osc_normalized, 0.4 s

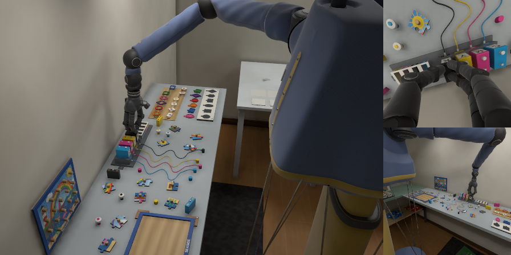R 784 -401 908, 3 6 -100, 32 95 6, 3, tips 0 -15 177, 15 9 178, -15 12 178. Base. Camera 265 1012 1842, 14 -84 -53, -99 -17 1

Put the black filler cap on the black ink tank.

[0.000, 0.000, 0.000, 0.000, 0.000, 0.000, 0.90, 0.000, -0.046, 0.012, 0.000, 0.043, 0.013, 0.000, 0.038, 0.013, 0.000, 0.000, 0.000]
